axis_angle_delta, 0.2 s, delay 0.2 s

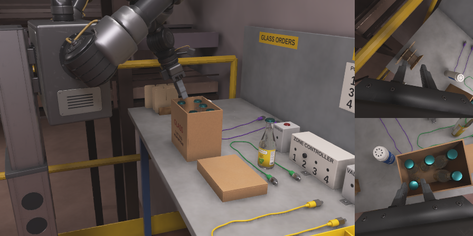R 426 -57 200, 37 -6 -93, -16 -99 0, 35. L 499 335 321, 40 13 -91, 32 -95 0, 35. Base. Camera -98 -1064 504, 42 84 -33, 89 -45 0

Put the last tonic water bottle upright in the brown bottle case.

right position: 3.8 -7.0 3.3; rotation: 0.25 0.88 -0.40 3.8; gripper: 8.6
left position: 0.0 -0.1 0.0; gripper: 3.5
